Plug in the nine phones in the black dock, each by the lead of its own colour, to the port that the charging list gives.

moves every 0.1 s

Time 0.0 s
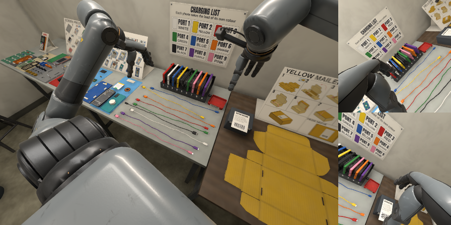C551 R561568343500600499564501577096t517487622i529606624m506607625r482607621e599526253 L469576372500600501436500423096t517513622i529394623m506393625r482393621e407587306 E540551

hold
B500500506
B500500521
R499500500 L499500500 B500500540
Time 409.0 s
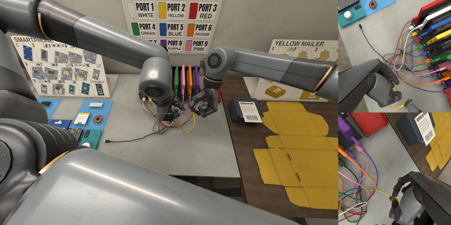C557 R525611321432566468573566480000t517535608i525557608m506545564r486542557e602544282 L510604319573565520565425507016t517470624i525437624m506437625r487460566e415518317 E518558

R487502509502497501500 L503501502500500502500
R489502508 L503501501
R491501506 L502500501500500501500
R494501504 L501500501500500501500
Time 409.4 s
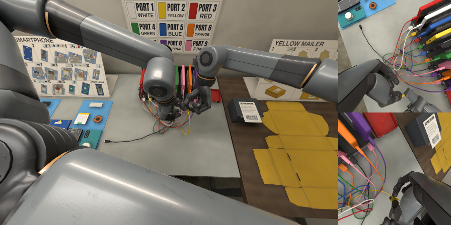C557 R520612324433566467573566484000t517535608i525557608m506545564r486542557e597545285 L511604319572567520567426507016t517470624i525437624m506437625r487460566e417518318 E518558

R496501502
L501500500
R500500500
hold
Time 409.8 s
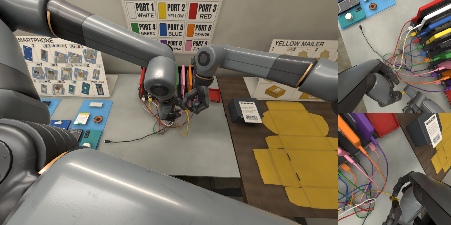C557 R519612325432566467573566483000t517535608i525557608m506545564r486542557e596545286 L511604320571567520567427507016t517470624i525437624m506437625r487460566e418518319 E518558

hold
L502502501
L504504503500501500500e508498504
R500500500500499500500 L508508505e512500507
L511511507500501501500
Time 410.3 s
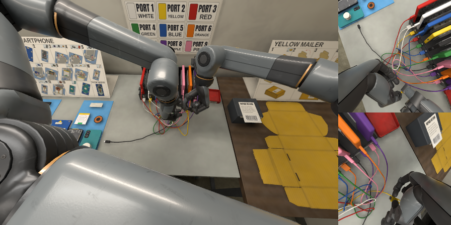C557 R519612325433566467573567484000t517535608i525557608m506545564r486542557e596545286 L513607321571567519567427507016t517470624i525437624m506437625r487460566e421518321 E518558

L511511507
L509509506501501500500
L506506504
L504504503
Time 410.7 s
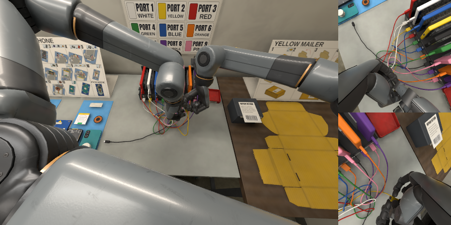C557 R519612325433566467573566484000t517535608i525557608m506545564r486542557e596545286 L517611323571568519568427505016t516470624i525437624m506437625r487460566e426520324 E518558

hold
Lt501499500
Lt501500500i500502500m500503500
Li500504500m500506500
Li500504500
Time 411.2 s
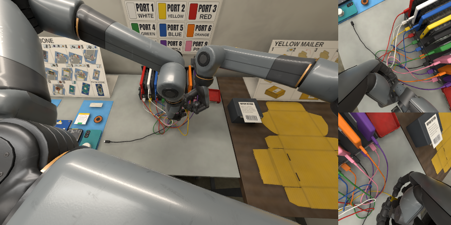C557 R519612325433566466573566484000t517535608i525557608m506545564r486542557e596545286 L518611324571568519568427505014t517470624i525439625m506440625r487460566e427521324 E518558

Li500505500m500506500
Li500505500m500506500
Li500505500m500506500
Lt500498500i500501500m500501499
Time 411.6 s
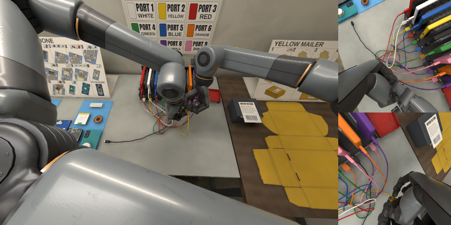C557 R519612325433566466573566484000t517535608i525557608m506545564r486542557e596545286 L518611324571568519568427505009t517470624i524443625m506447625r487460566e427521324 E518558

Lt501493499i500503499m500503498r500500499
Lt501487497i500506498m500505497r500500497
Lt502483495i499509497m500508496
Lt502485495r500500497
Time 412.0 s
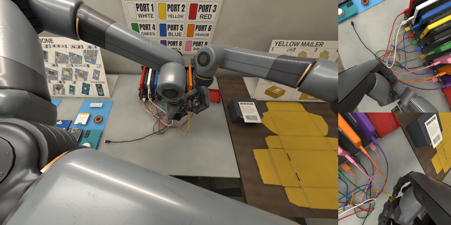C557 R519612325433566466573566484000t518534608i525557608m506545564r486542557e596545286 L518611324571568519568427505003t516466623i524444625m506449624r487460565e427521324 E518558

Lt502490497i499506497m500504498r500500497
Lr500500497
Li499506498r500500497
Lr500500497
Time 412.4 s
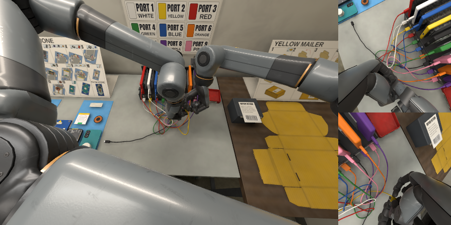C557 R519612325433566467573566484000t518534608i525557608m506545564r486542557e596545286 L518611324571568519568427505002t516465623i524444624m506449624r487460560e427521324 E518558

hold
hold
Rt500502499i500498500 Lr500499499
Rt499500500i500499500
Rt500499500i500501500
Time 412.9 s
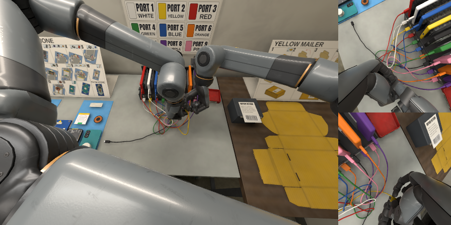C557 R519612325433566466573566484000t518534608i525557608m506545564r486542557e596545286 L518611324571568519568427505002t516465623i524444625m506449624r487459558e427521324 E518558

Rt500498500i500502500 Lr500499499
Rt500497500i500503500
Rt500497500i501504500
Rt499496500 Lr500499499
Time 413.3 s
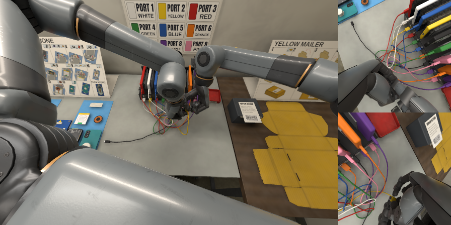C557 R519612325433566466573566484004t518531608i525560608m506545564r486542557e596545286 L518611324571568519568427505002t516465623i524445625m506449624r487458557e427521324 E518558

hold
Rt499497500
hold
Rt500499499
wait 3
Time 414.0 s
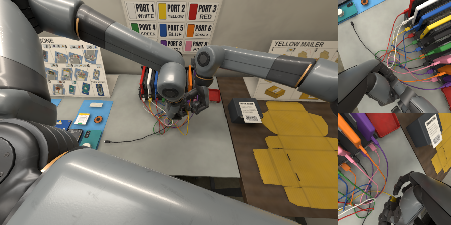C557 R519612325433566466573566484009t518528607i525562608m506545564r486542557e596545286 L518611324571568519568427505002t516465623i524445625m506449624r486457556e427521324 E518558

R502498502 Lt502485495i499509497m500507497r500500501
R505496503 Lt503479492i499511495m500509495
R510493505t500501501 Li499511495m500509495
R515491506 Lt503479492m500509495
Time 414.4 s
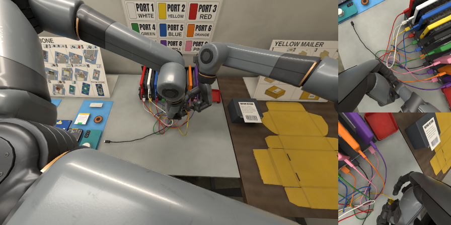C557 R522610327433566467573566484009t518528608i525562608m506545564r486542557e597544286 L518611324571568519568427505000t516465623i524446624m506450623r486457557e427521324 E518558

R519491505500501500500 L498500502499500504500r500500499
R522492504500503499500i500501501m500499505r500499504 L494500505499499508500i499511496
R524493501499508495500m500500506r500499505 L489500509500500514500
R524494498497513491500i500501501m500500506r500500506 L484501512500500520500
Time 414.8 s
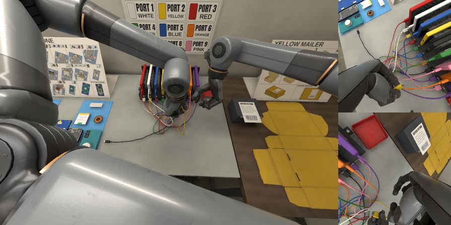C557 R532607328433569472574563477008t518529608i525562609m506544569r487541561e601542282 L514612327560578518579439506000t516465623i524446624m506450623r486457556e429520325 E518558

R523495495496518489500i500501500m500500506r500499506 L480503515499499523500t503477491i499512495m500510495
R523496494496520488500 L479505518499499523500t504474489i499514494m500512494
R523497492496521487500m500500503r500499503 L479506520499499523500t505472488i499515493m500513493
R522498491496521487500t500500499 L480507520499499523500t505470487i499516493m500514492e528500505
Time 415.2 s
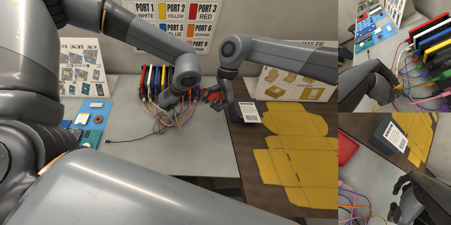C557 R542606325441579487573547451008t518529608i525563609m506544574r487540566e605538278 L504614335529594517595469508000t516464623i524446624m506451623r486457556e439519327 E518558

R521499490496520487500 L481508520499500523500
R521499489496520488500 L482509521500500523500t505470486i499517492
R520499488496521488500 L484510522500499519500
R520500487496521487500 L486510522500500514500
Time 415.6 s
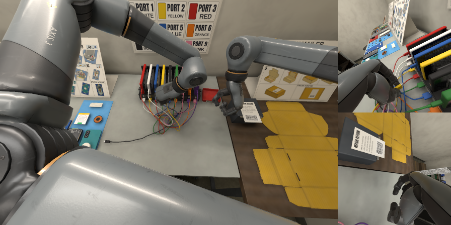C557 R551606321454589499561530427008t518529607i525563609m506544575r487540566e608535275 L495618344500599516600499509000t516463623i524446625m506451623r486457556e450521329 E518558

R519500488496521487500 L488509520500500508500t504473488i499516493m500512493
R519500488496521487500 L492508517t503479492i499513495m500509495
R519501487496520487500e504494494 L496505512501500501500
R519501487496520488500e504492493 L499503507t503478492m500510495
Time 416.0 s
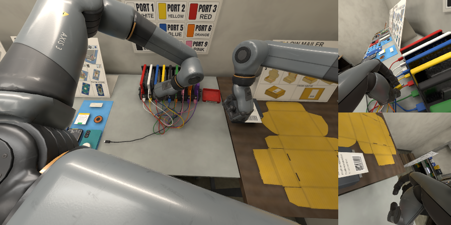C557 R561607316474596505540516410008t518529607i525563609m506544575r487540566e611533271 L492622350494598516600504509000t516464623i524446625m506451624r486457556e453525330 E518558

R519501487496521488500 L500502503
R519501487496521487500
R519501488495521487500
R518501488496521488500
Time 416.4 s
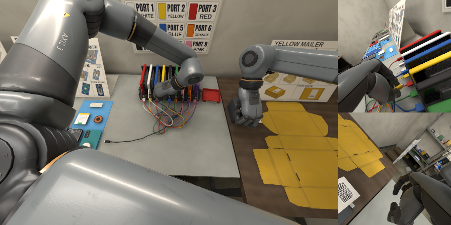C557 R569607311494600504511505401008t518529607i525563609m506544575r487540566e613531268 L492622351494598517600504509000t516464623i524446625m506451624r486457556e453525330 E518558

R519502488496519488500
R520502488496517489500
R520501488498513493500
R519501488499507496500
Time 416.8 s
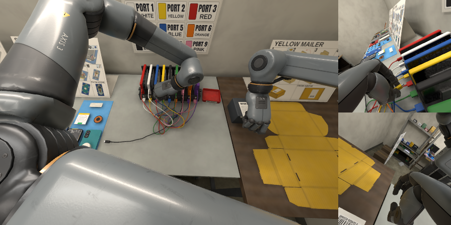C557 R577607306507600500490501400008t518529607i525563609m506544575r487540566e615530264 L492622351494598517600504509000t516464623i524446625m506451624r486457556e453525330 E518558

R516501490499503498500
R513501492
R509501495
R505500497
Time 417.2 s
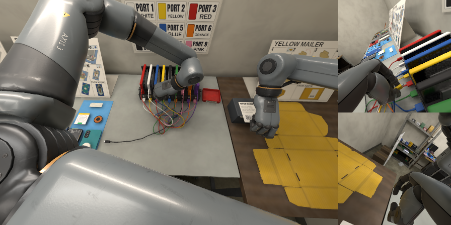C557 R583608302509600499487500401008t518529607i525563609m506544575r487540566e618530259 L492622351494598517600504509000t516464623i524446625m506451624r486457556e453525330 E518558

R502500498
hold
hold
hold
L499499504500505501500
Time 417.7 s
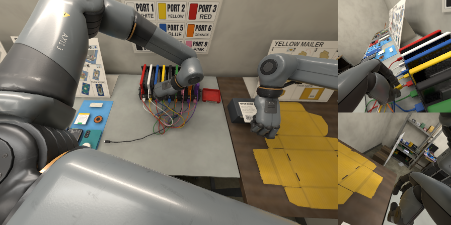C557 R584608302509600499488500401008t518529607i525563609m506544575r487540566e618530259 L492622351494598517600504509000t516464623i524446625m506451624r486457556e453525330 E518558

L498499509499510502500
L498500510499511503500
L499500509500510502500
L500500508500507501500
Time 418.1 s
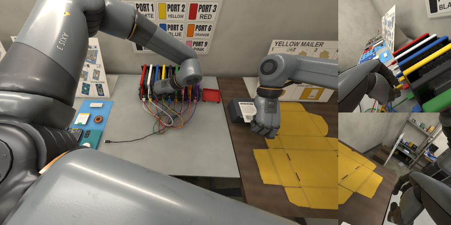C557 R584608302509600499488500401008t518529607i525563609m506544575r487540566e618530259 L492622355494598517600507493000t516464623i524446625m506451624r486457556e454524330 E518558

R500500500 L500499506
L500500504
L500500504
L500500504
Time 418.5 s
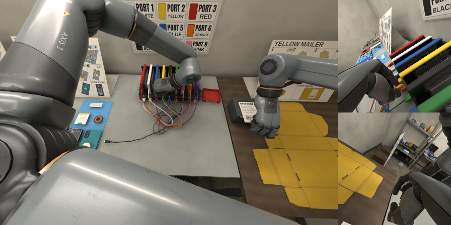C557 R584608302509600499488500401008t518529607i525563609m506544575r487540566e618530259 L492622357494598517599508491000t516464623i524446625m506451624r486457556e454524330 E518558

L500500503
L500500503
L500500505t504474489i499515494m500512493
L500500506t505471487i499517493m500513492
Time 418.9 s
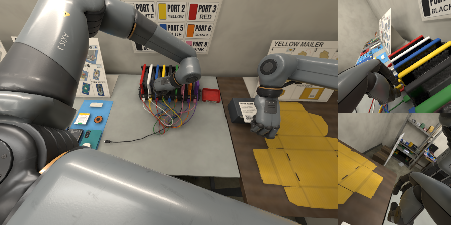C557 R584608302509600499488500401008t518529607i525563609m506544575r487540566e618530259 L492622358494598516599508491000t516464623i524446625m506452624r486457556e454524330 E518558

L500499507t505468485i498518492m500514491
L500500509
L500500510m500514492
L500500510
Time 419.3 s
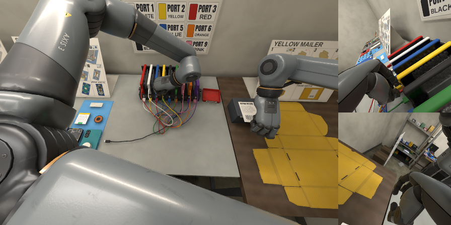C557 R584608302509600499488500401008t518529607i525563609m506544575r487540566e618530260 L492622360494598516599508491000t515464623i524447625m506452624r486457556e454525331 E518558

L500500510
hold
hold
L500500504t506471487i499516493m500512493r500500501
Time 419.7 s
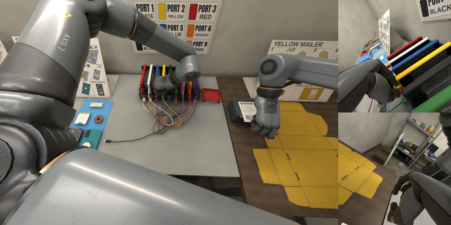C557 R584608302509600499488500401008t518529607i525563609m506544575r487540566e618530260 L492622360494599516599508491000t515464623i524447625m506452624r486457556e454525331 E518558

L500500501500500500500t504483494i500506497m500502497r500501505
L500500501t502498499i500495499m500490501r500503507
Lt501504500i501490501m500489500r500501506
L499499501i501492500m500489500r500500506
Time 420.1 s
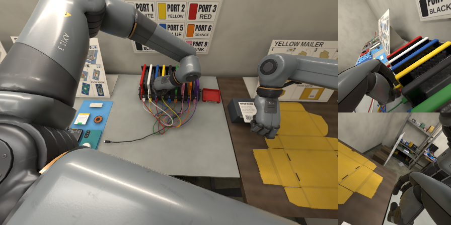C557 R584608302509600499488500401008t518529607i525563609m506544575r487540566e618530259 L492622360494599516599508491006t516465623i525442625m506444624r487460563e454525330 E518558

Lt501505501m500491500r500500504
Lt500502500
Lm500494501
Lt500499500
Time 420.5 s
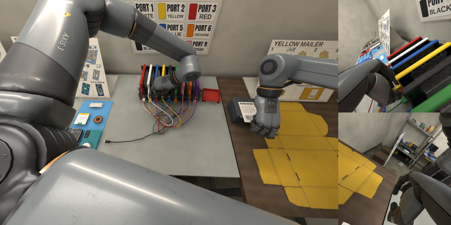C557 R584608302509600499488500401008t518529607i525563609m506544575r487540566e618530259 L492622360494599516599508491015t517469623i525437625m506438624r487460567e454525330 E518558

Li500500499
hold
L499500500t500501500i500499500m500496502
L499497499m500497502
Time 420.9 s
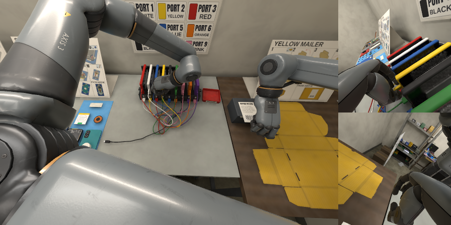C557 R584608302509600499488500401008t518529607i525563609m506544575r487540566e618530259 L492622360493599516599508491015t517468624i525438624m506436624r487460567e454524330 E518558

L499492497
L500485492
L502479485500500499500m500502499
L505478479499499495500m500503499
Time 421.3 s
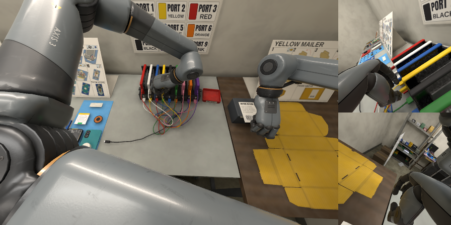C557 R584608302509600499488500401008t518529607i525563609m506544575r487540566e618530259 L492616356494599516599507491017t517469624i525437624m506434625r487460567e452520329 E518558

L507479475499498491500i500501500
L508483472499497485500
R500500500 L508487471499497480500m500501500e469487490
L509491470499496479500e467490490
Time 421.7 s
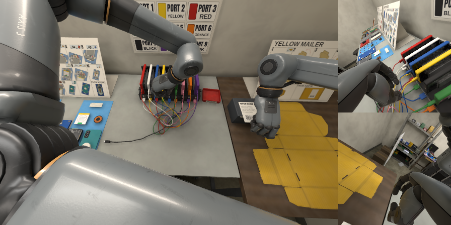C557 R584608302509600499488500401008t518529607i525563609m506544575r487540566e618530259 L496608344515598515599486494016t517469624i525437624m506437625r487460567e441514325 E518558

L510492469499496478500
L512494469499496478500
L513497470499496478500
L513499471499496478500
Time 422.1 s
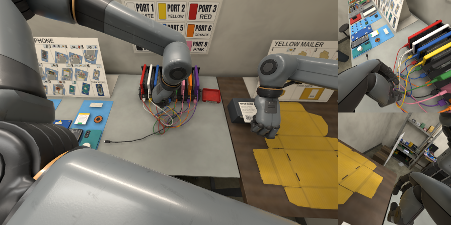C557 R584608302509600499488500401008t518529607i525563609m506544575r487540566e618530259 L502605331544588517589455500015t517469624i525438624m506437625r487460567e427514321 E518558

L513499472499496478500
L511500475499496479500
L508501480499497480500
L506501487499498485500
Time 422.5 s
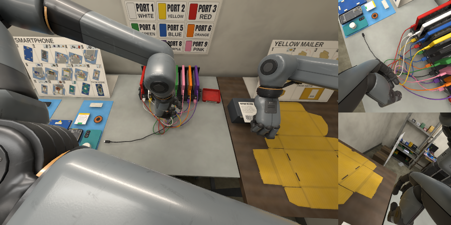C557 R584608302509600499488500401008t518529607i525563609m506544575r487540566e618530259 L507604321566573519573432505015t517469624i525438624m506437625r487460567e416517317 E518558

L503501492500499491500
L501501497500499495500
hold
hold
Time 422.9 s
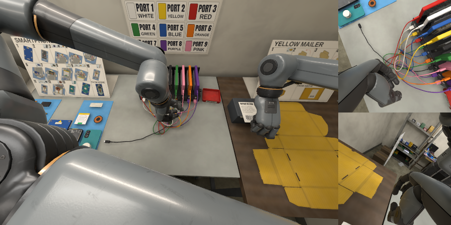C557 R584608302509600499488500401008t518529607i525563609m506544575r487540566e618530259 L509604319575564520564423507015t517469624i525438624m506437625r487460567e413518316 E518558

L500500500
hold
B500500507
B499500519
R499499501 B499500534
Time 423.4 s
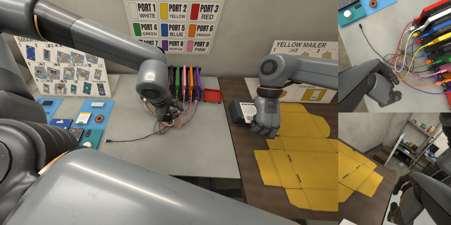C557 R584608302509600499488500401008t518529607i525563609m506544575r487540566e618530259 L509604319574564520564423507015t517469624i525438624m506437625r487460567e413518316 E518558

L498500500 B499500547
B498500558
R498500501 B498500566
L499500499 B498500571
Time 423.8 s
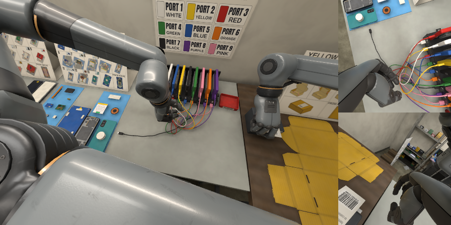C557 R584608302509600499488500401008t518529607i525563609m506544575r487540566e617530262 L509605319574564520564423507015t517469624i525438624m506437625r487460567e410518313 E518558

B498500575
B498500576
B498500575
B497500570
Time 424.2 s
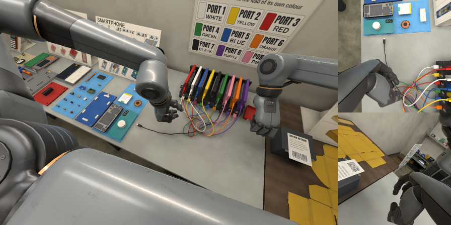C557 R584608302509600499488500401008t518529607i525563609m506544575r487540566e618530259 L509605318574564520564423507015t517469624i525438624m506437625r487460567e413518315 E518558

B498500563
B498500554
R501500499 B499500543
B499500530
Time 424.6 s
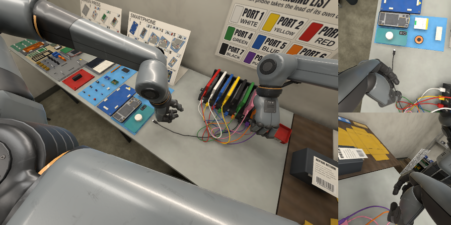C557 R584608302509600499488500401008t518529607i525563609m506544575r487540566e618530259 L509605319575564520564423507015t517469624i525438624m506437625r487460567e413518316 E518558

B499500516
R502500499 L502500500
hold
hold
